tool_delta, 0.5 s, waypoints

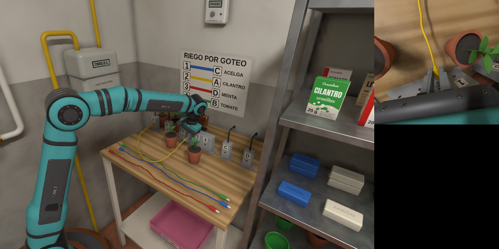R 5 592 971, -22 96 15, -78 -27 57, 14. Camera 654, 1 46 89, 100 -2 0

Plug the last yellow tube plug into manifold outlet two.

R499498510500500500487
